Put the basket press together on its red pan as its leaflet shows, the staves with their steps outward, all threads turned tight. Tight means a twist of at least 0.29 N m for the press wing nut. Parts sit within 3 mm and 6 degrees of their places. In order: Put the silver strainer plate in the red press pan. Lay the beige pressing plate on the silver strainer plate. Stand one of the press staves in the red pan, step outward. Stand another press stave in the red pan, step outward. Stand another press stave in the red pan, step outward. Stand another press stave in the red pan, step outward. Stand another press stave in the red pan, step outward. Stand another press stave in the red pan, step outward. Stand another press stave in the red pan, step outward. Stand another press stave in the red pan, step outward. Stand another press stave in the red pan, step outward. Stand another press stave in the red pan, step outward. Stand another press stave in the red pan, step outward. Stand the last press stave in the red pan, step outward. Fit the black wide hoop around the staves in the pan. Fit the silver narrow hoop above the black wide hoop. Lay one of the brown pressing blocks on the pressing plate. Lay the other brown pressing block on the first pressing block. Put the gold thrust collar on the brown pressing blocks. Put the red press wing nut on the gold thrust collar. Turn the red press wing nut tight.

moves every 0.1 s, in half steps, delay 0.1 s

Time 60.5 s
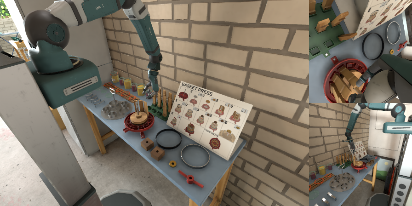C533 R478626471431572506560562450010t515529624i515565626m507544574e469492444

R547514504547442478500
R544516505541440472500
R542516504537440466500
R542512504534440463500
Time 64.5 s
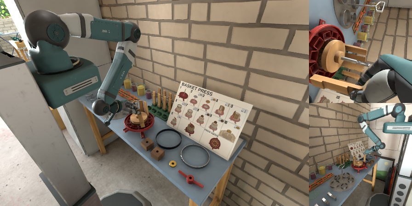C533 R466629433579559516480500598000t515535624i516556626m507544572e468530447

R493504516492498512500i501493498
R493506521492496514500t501508497i501492497m500500497
R494506524491496509500m500500497
R495506522495496506500m500500497
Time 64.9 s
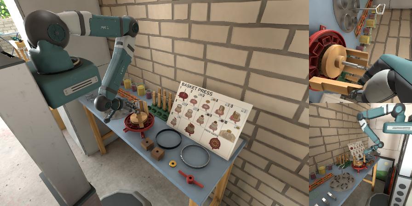C533 R464631437574566514478504597000t515537624i516555625m507544568e465524450

R497506516m500500497
R499504508499498502500m500500497
hold
Rm500501497
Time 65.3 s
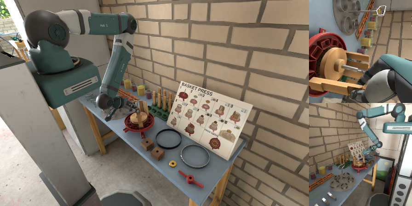C533 R464632439573567515476505597000t515537624i516555625m507544565e464522451

hold
hold
R497502503501498498500
R494502504502496496500
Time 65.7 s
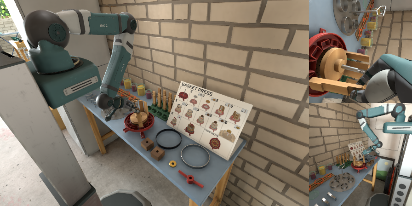C533 R464632440573567515476504597000t515537624i516555625m507545563e464522451

R492504503502494495500
R492504503502494495500
R492504503502494496500
R495504502501496498500
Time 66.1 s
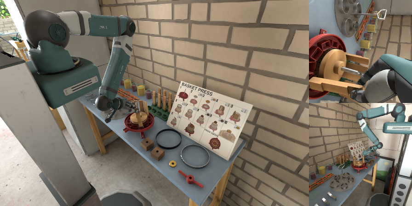C533 R462633440574564519472504596000t515537624i516555625m507545563e462525452

R497506501501498498500
R499508502
R500510500
R500510500
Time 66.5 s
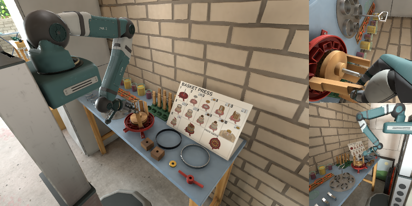C533 R462634441575564520471504596000t515537624i516555625m507545563e461527452

hold
R500502500
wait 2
R506504496500502500500
R512508492500506500500
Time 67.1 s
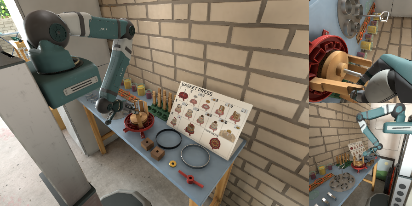C533 R462635441575564520471504596000t515537624i516555625m507545563e461528451

R516510490500508500500
R516508490500508500500t500506499i501494499
R510506493t500502500i500498500
R503506497t500499500i500501500
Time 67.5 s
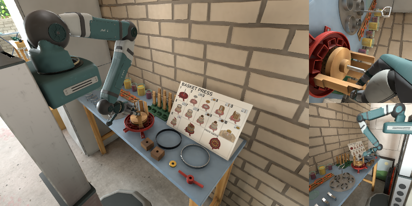C533 R465637439575564516476504597000t515536624i516555626m507545562e464530449

Rt500497499i500503499
Rt500495499i499505499
Rt500493500i499510500m500499505
Rt500496500i499507500m500499504
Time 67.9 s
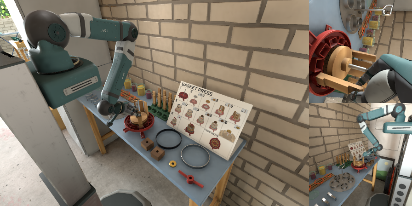C533 R465638438576564516476504597005t515532624i516559625m507545563e464530449

Rt500498501m500499507
R500496500m499500504
R500474500m499501504
R503450499499502502500m500500502
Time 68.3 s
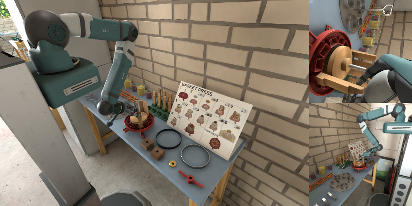C533 R465637438576564516476504597011t515529624i515565625m506544570e465528449

R513430501501512513500m500500502
R528422502502526525500m500500502
R543430502505540537500m500500502
R553444500505550546500m500500502
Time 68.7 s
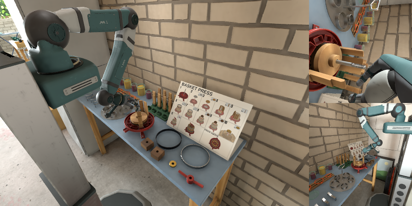C533 R468623438569572508488501599011t515529625i515565625m506544572e470506447

R555450499506554549500
R555446499507558547500m500500501
R554440496508558545500
R553436493509560544500
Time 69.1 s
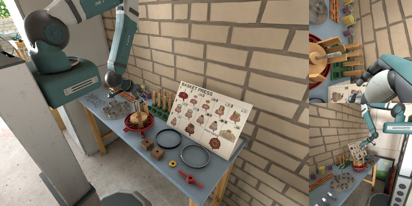C533 R478613438540591491527498596011t515529625i515565625m506544574e473477433

R551434488510560542500
R547434484509560539500
R541436483509558535500
R536442483508554530500
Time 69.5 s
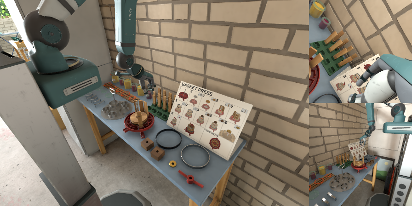C533 R486600435507599488564505577011t515529625i515565625m506544574e468456417

R527454484508542521500
R519468487505528513500
R510484492501514507500
hold
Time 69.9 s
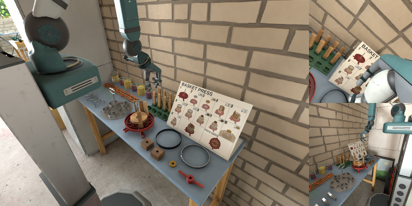C533 R490591433491599493581511557011t515529625i515565625m506544574e463449409

hold
hold
hold
hold
B500500504
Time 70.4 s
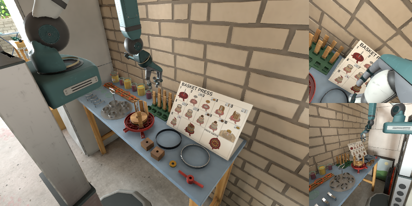C533 R491591433490599493581512557011t515529625i515565625m506544574e463449409

B500500511
B500500520
B500500529
R499500502 B500500537
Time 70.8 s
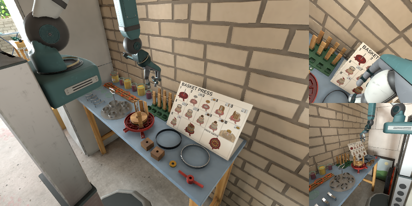C533 R487591437490599492579512561011t515529625i515565625m506544574e461449412

B500500544
B500500551
B500500558
R497500501 B500500565
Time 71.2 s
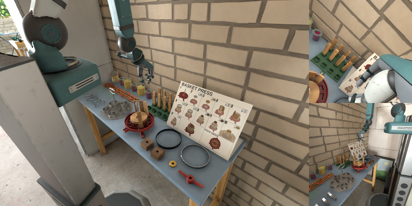C533 R477591447492599491569512571011t515529625i515565625m506544574e454449419

B500500570
B500500575
R500500500500500500500 B500500579
B500500583
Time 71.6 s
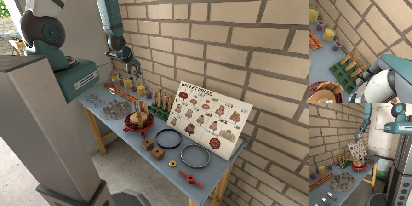C533 R458591459493599490553512584011t515529625i515565625m506544574e442449427

B500500586
B500500588
B500500589
B500500588
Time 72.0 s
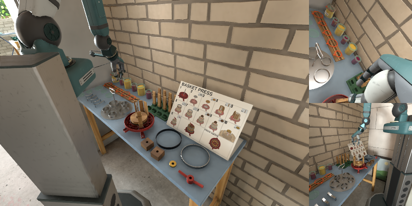C533 R434591468496599488530512594011t515529625i515565625m506544574e426449433

B500500588
B500500587
B500500584
B500500581
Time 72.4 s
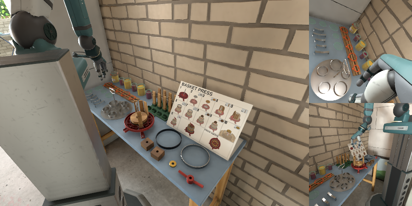C533 R408591471499599488506512599011t515529625i515565625m506544574e410449435

B500500577
B500500574
B500500567
B500500562
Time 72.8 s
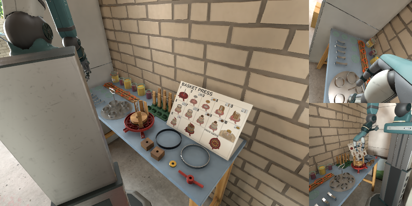C533 R386591469502599488485512598011t515529625i515565625m506544574e395449434

B500500554
B500500548
B500500541
B500500533
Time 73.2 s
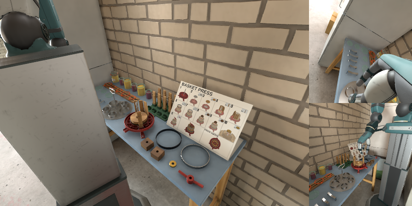C533 R372591464503599488472512595011t515529625i515565625m506544574e386449431

R502500500 B500500525
B500500516
B500500508
hold
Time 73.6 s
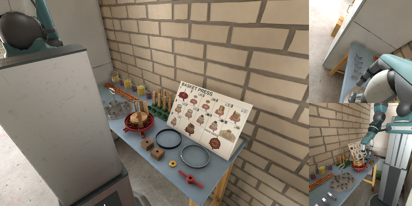C533 R367591462504599489467512594011t515529625i515565625m506544574e383449430

hold
hold
B504500500
B511500500
B521500500
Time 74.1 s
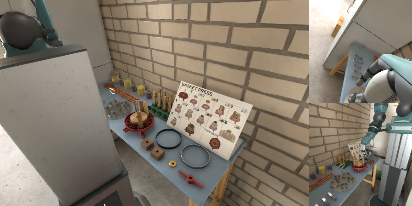C533 R367591462504599489467512594011t515529625i515565625m506544574e381449431

B531500500
B541500500
B549500501
B556500501
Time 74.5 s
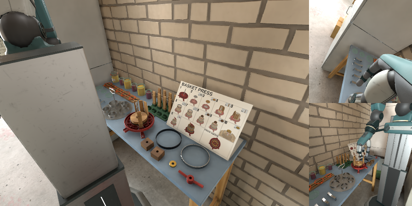C533 R358591473504599489467512594011t515529625i515565625m506544574e372449444

B562500501
B566500500
B570500500
B573500500
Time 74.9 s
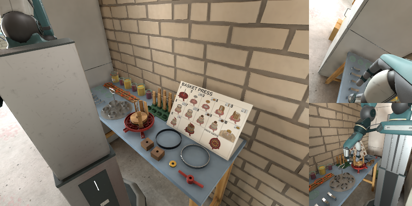C533 R343591494504599489467512593011t515529625i515565625m506544574e356449465

B574500501
B573500501
B570500501
B567500500
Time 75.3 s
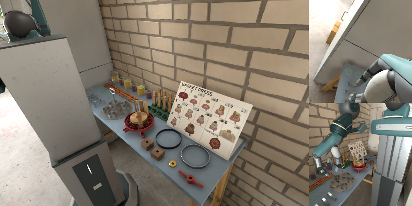C533 R324592518504599488466512593011t515529625i515565625m506544574e338449488

B563500500
B556500500
B549500501
B541500501
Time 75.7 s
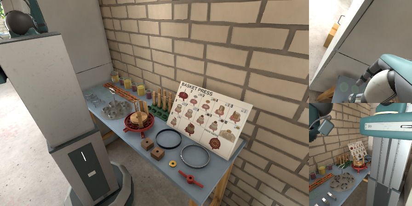C533 R309592538504599488466512593011t515529625i515565625m506544574e324449507

B532500500
B522500500
B512500500
hold
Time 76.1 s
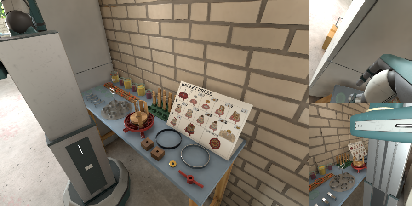C533 R302592548504599488466512593011t515529625i515565625m506544574e318449515

hold
hold
hold
hold
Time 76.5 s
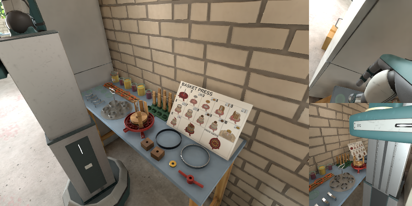C533 R302591547504599489466512593011t515529625i515565625m506544574e318449515

B500500499
B500500494
B500500488
B501500480
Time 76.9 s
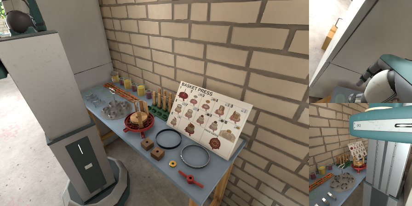C533 R303591548504599489467512594011t515529625i515565625m506544574e318449516

B501500473
B501500467
R502500500 B501500461
B501500455
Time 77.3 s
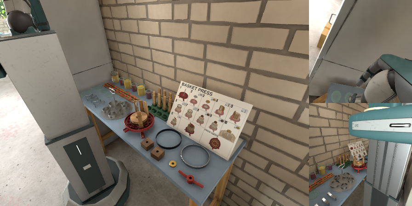C533 R310591551503599488475512596011t515529625i515565625m506544574e324449518

B501500449
B501500444
B502500438
B502500433
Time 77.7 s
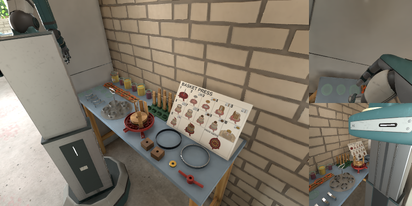C533 R325591556501599488489512599011t515529625i515565625m506544574e334449521

B502500428
R502500502 B502500425
B502500421
B502500419
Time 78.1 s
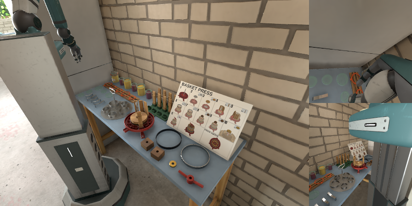C533 R347591559499599488510512599011t515529625i515565625m506544574e349449523

B502500415
B503500413
B503500411
B503500410
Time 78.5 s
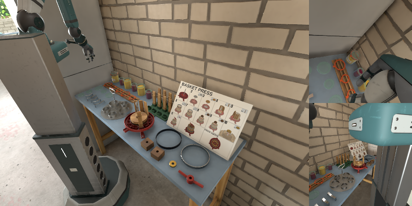C533 R372591556496599488533512594011t515529625i515565625m506544574e365449521

B502500409
B502500409
B502500409
B503500411
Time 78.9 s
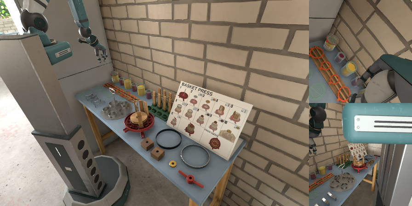C533 R397591546493599490556512582011t515529625i515565625m506544574e382449514

B503500412
B502500414
B502500417
B502500420
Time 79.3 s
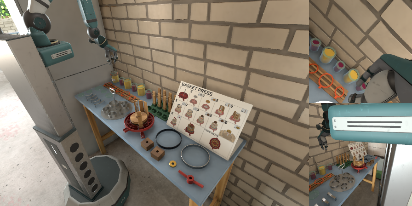C533 R418592532491599492575512565011t515529625i515565625m506544574e395449504

B502500423
B502500427
B502500431
B502500437
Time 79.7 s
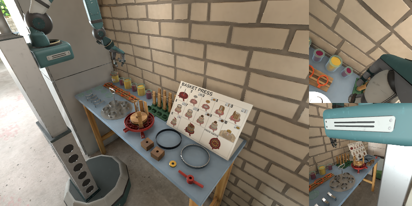C533 R433591515489599494587512548011t515529625i515565625m506544574e404449493

B502500442
B502500447
B501500452
R500500500 B501500458
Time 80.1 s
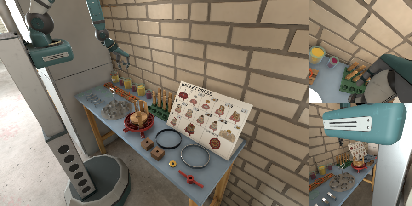C533 R442591500489599496594512533011t515529625i515565625m506544574e410449484

B501500464
B501500471
B501500478
R498500500 B501500485
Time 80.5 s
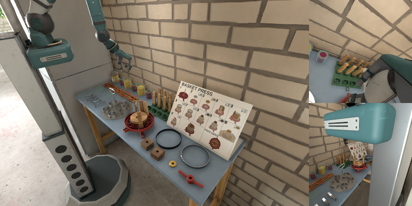C533 R446591491488599497596512524011t515529625i515565625m506544574e412449478

R498500502 B500500491
hold
hold
hold
